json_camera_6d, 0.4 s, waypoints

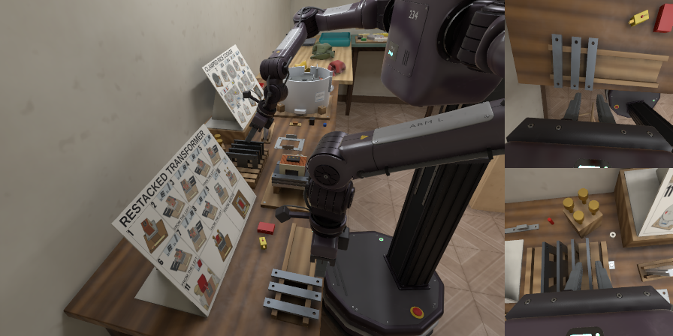R -9 -120 1086, -43 66 62, 27 -56 78, 24. L 153 214 623, 6 82 57, 28 -57 78, 28. Base. Camera 629, -6 -82 -57
{"right": {"position": [-0.009, -0.120, 1.086], "rotation": [-0.863, -0.501, -0.066, 0.266, -0.562, 0.783], "gripper": 0.024}, "left": {"position": [0.153, 0.214, 0.623], "rotation": [-0.959, -0.113, 0.260, 0.277, -0.565, 0.777], "gripper": 0.028}, "base": [0.000, 0.000, 0.000]}

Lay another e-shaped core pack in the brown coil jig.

{"right": {"position": [-0.008, -0.100, 1.101], "rotation": [-0.862, -0.502, -0.066, 0.266, -0.561, 0.784], "gripper": 0.024}, "left": {"position": [0.153, 0.214, 0.623], "rotation": [-0.959, -0.113, 0.260, 0.277, -0.565, 0.777], "gripper": 0.028}, "base": [0.000, 0.000, 0.000]}
